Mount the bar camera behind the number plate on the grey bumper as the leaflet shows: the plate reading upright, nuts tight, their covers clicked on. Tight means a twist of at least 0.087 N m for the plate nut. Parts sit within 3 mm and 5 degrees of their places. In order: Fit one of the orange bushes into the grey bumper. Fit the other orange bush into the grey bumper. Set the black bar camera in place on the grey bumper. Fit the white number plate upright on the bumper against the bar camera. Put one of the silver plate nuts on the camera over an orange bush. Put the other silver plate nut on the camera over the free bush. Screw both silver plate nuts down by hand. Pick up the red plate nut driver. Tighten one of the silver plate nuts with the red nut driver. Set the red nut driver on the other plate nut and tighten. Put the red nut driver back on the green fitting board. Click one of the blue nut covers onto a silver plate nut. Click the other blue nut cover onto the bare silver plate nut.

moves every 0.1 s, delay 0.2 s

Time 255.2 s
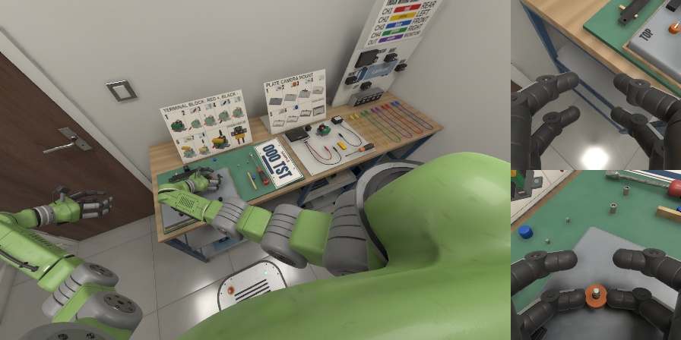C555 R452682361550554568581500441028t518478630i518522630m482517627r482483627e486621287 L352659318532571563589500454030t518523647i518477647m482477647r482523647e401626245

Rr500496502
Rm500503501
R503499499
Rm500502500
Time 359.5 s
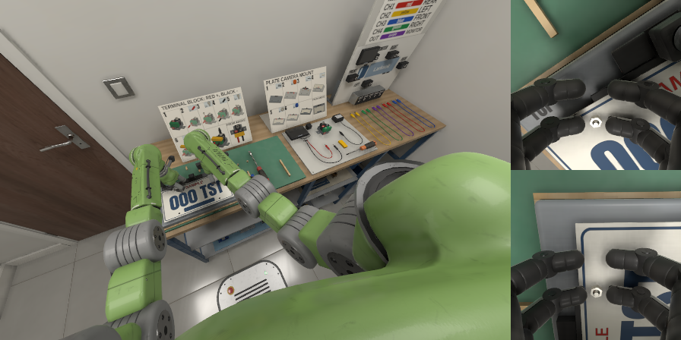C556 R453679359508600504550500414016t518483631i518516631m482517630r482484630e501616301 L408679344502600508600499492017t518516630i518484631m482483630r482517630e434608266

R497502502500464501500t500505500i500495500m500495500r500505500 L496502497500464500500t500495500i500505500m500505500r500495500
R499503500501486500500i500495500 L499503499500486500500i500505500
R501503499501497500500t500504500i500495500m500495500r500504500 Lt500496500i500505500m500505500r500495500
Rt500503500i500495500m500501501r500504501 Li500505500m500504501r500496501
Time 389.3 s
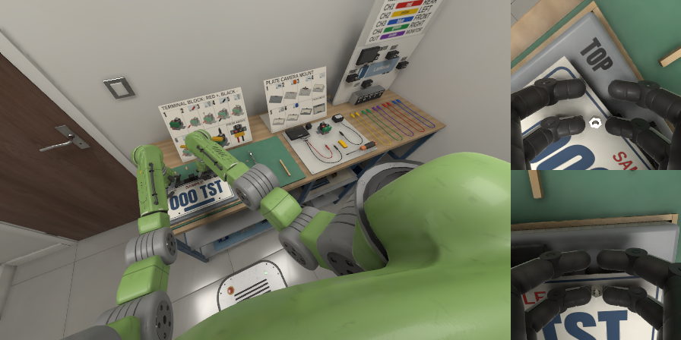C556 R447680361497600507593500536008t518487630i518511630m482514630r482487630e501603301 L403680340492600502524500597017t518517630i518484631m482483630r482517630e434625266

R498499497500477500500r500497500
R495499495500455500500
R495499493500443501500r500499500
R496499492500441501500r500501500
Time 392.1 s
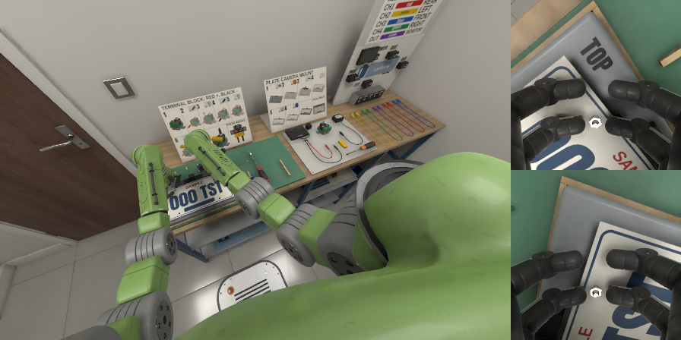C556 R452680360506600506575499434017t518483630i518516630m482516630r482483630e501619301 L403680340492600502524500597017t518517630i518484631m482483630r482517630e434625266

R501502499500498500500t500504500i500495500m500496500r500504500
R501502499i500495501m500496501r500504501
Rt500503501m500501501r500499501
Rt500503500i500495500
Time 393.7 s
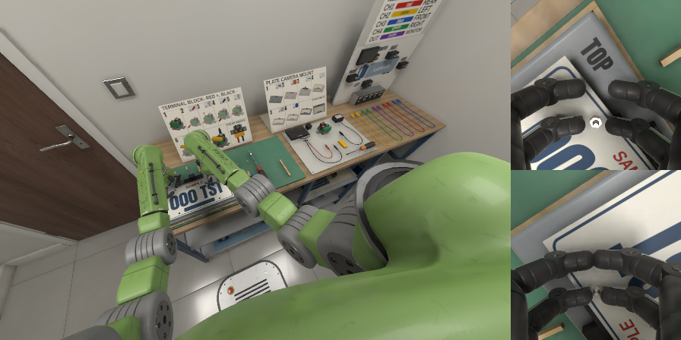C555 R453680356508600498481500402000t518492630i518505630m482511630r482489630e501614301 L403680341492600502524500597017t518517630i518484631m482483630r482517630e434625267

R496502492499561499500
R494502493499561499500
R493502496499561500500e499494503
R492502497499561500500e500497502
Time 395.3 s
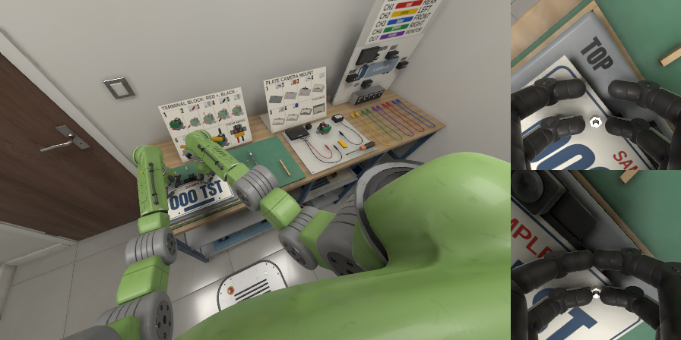C555 R444680359492600503543500590000t518492630i518505630m482511630r482489630e501604302 L403680341492600502524500597017t518517630i518484631m482483630r482517630e434625267

R506503501500538500500
R503502500
R502500499501504500500t500499500i500502500m500499500r500501500
R502498499t500494500i500508500m500503500r500497500
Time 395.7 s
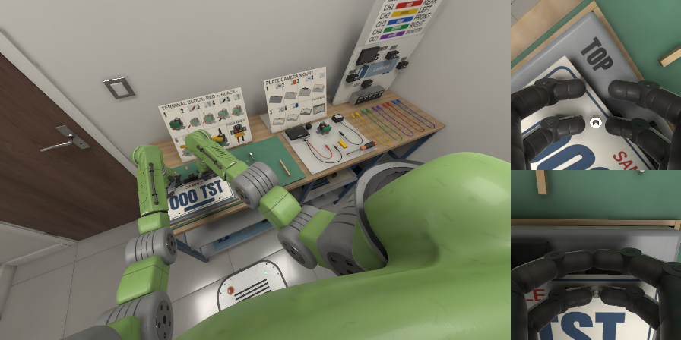C555 R447680362497600507592500539000t518492630i518505630m482511630r482489630e501601302 L403680341492600502524500597017t518517630i518484631m482483630r482517630e434625267

Rt500491501i500512500m500505501r500495501
Rm500505501r500495501
hold
R500499498500496500500
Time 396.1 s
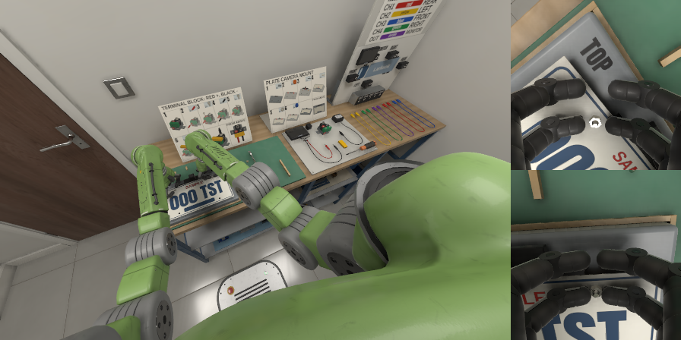C556 R447680361497600508593500536008t518487630i518511630m482513630r482487630e501601301 L403680341492600502524500597017t518517630i518484631m482483630r482517630e434625266

R498499496500477500500t500500499
R495499495500455500500
R495499493500443500500t500501500
R496499492500440500500i500499500
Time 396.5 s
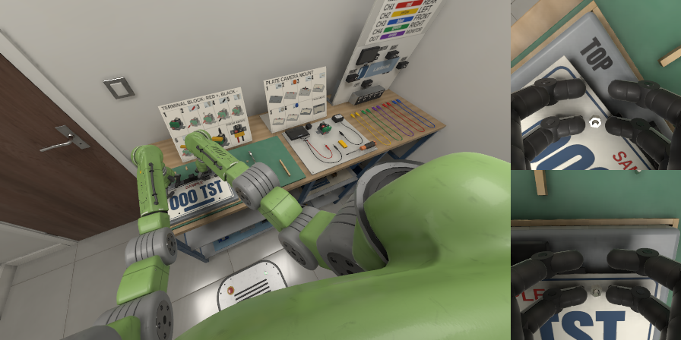C556 R446679361496600508588500547018t518483631i518517630m482516631r482484631e501601301 L403680340492600502524500597017t518517630i518484631m482483630r482517630e434625266

R498500491500440501500
R499499491499440501500
R501499490499441500500
R503500490500440500500
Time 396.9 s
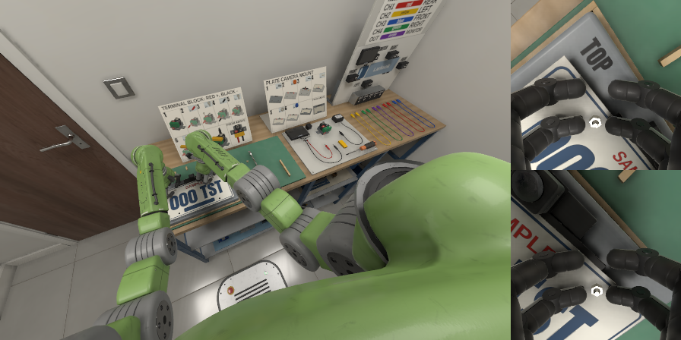C556 R444679358492600502525500597017t518484631i518517630m482516631r482483631e502604301 L403680340492600502524500597017t518517630i518484631m482483630r482517630e434625266

R504499491500440501500
R506500492500441500500
R508499494500441500500
R509499495500440500500
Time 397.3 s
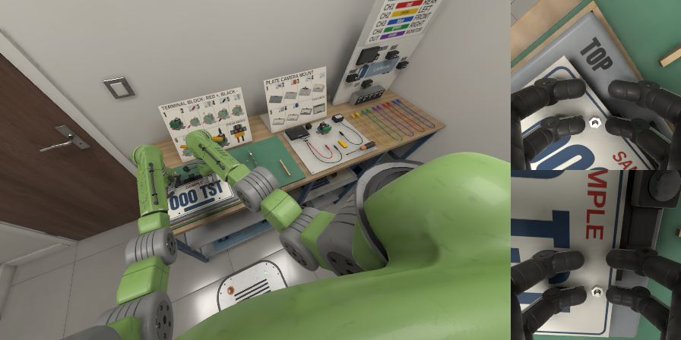C556 R445679354493600495444500583016t518484631i518516630m482516631r482484631e502606301 L403680340492600502524500597017t518517630i518484631m482483630r482517630e434625266

R510500497500441500500
R509500498500440500500
R509499500500440500500
R509500502500440500500
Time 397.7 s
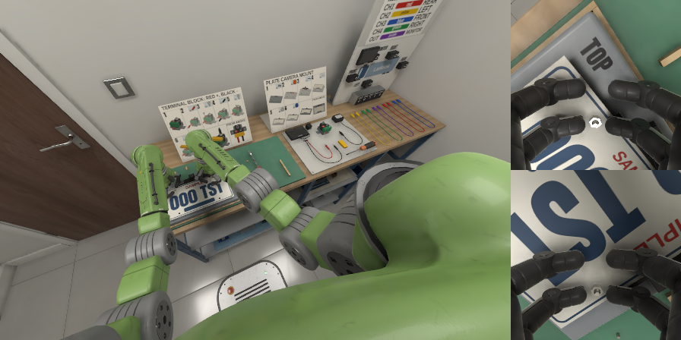C556 R448680352499600491401500513016t518484631i518516630m482516631r482483631e502608301 L403680340492600502524500597017t518517630i518484631m482483630r482517630e434625266

R509500504500441500500
R508499505500441500500
R506499506500441500500
R504500507500440500500
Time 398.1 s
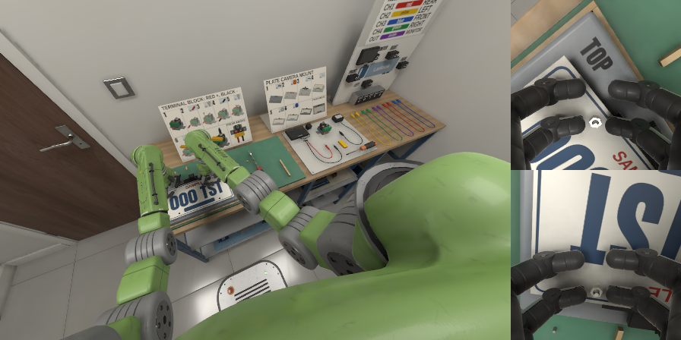C556 R452680354505600493425500434016t518484631i518516630m482516631r482484631e501611301 L403680340492600502524500597017t518517630i518484631m482483630r482517630e434625266

R502500508500440500500
R500499508500440500500
R498499508501440500500
R497500507501441500500
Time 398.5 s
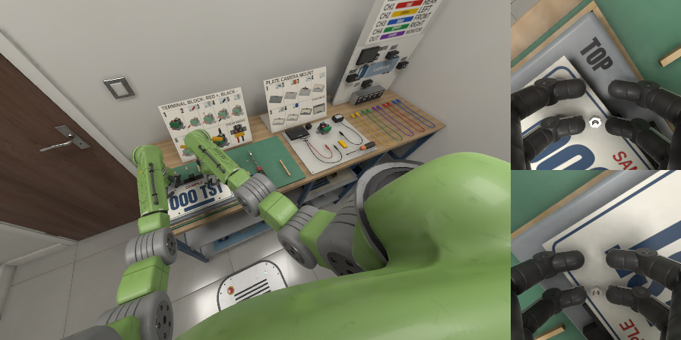C556 R453680357508600499500499400016t518484631i518516630m482516631r482484631e501614301 L403680340492600502524500597017t518517630i518484631m482483630r482517630e434625266

R496500505500441500500
R495500504500444501500t500503500i500498500m500497500r500503500
R497502502501463501500t500505500i500496500m500495500r500505500
R499503500i500496500m500495500r500505500
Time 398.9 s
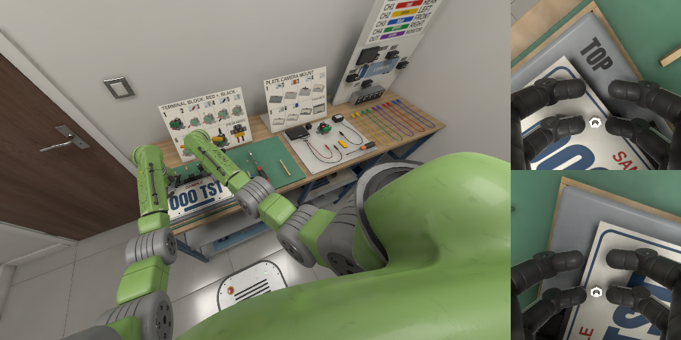C556 R452680360506600506575499434016t518484631i518516630m482516631r482484631e501618301 L403680340492600502524500597017t518517630i518484631m482483630r482517630e434625266

R501503499500498500500t500504500i500496500m500495500r500505500
Rt500503500i500496501m500496501r500500501
Rt500503500i500496501m500501501
Rt500504500i500495500
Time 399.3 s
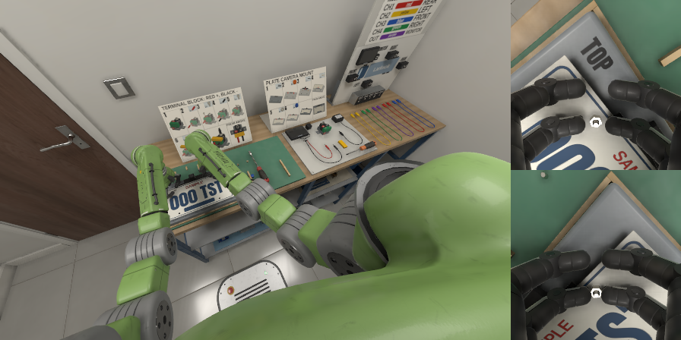C555 R450680362503600508592500461007t518489631i518512630m482512630r482488630e502619301 L403680341492600502524500597017t518517630i518484631m482483630r482517630e434625267

Rt500504500i500494500
R502503498500504500500t500504500
R504503497500524500500t500500499i500498498m500498500r500502500
R507503494500546499500i500498497m500497499r500503499
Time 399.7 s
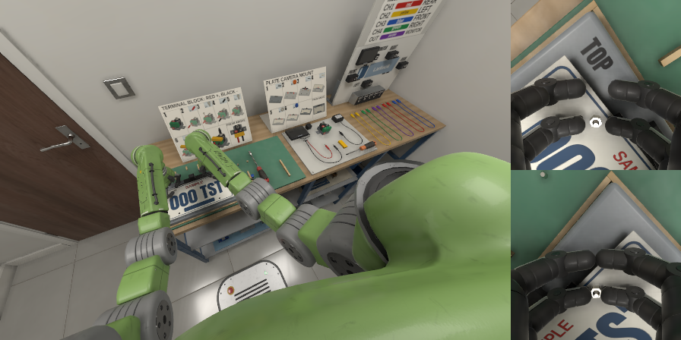C555 R450680362503600507592500461000t518493631i518507631m482512630r482488630e502619301 L403680341492600502524500597017t518517630i518484631m482483630r482517630e434625267

R508502492500558499500r500502499
R507502491500561499500
R505502490500561499500m500498500
R503502490500561499500r500502500
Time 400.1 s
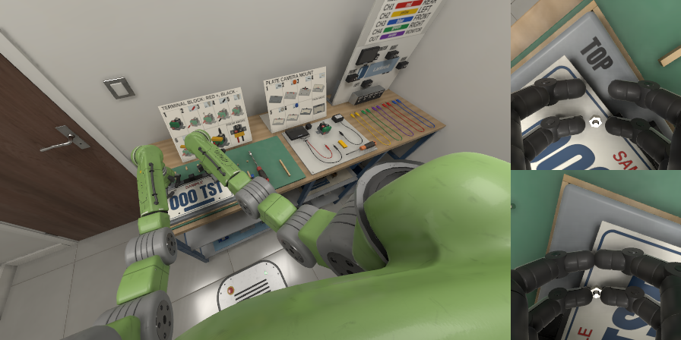C555 R452680360506600505561500421000t518492630i518506630m482511629r482489629e501617301 L403680341492600502524500597017t518517630i518484631m482483630r482517630e434625267

R501502490500561499500
R500502490499561499500
R498502490499561500500
R497502491499561500500
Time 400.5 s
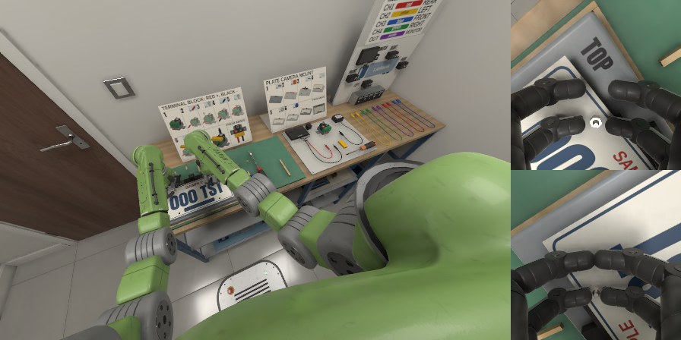C555 R453680356508600499481500402000t518492630i518506630m482511629r482489629e501613301 L403680341492600502524500597017t518517630i518484631m482483630r482517630e434625267

R495502493499562499500
R494502494499562499500
R493502495499561499500
R493502497499561500500
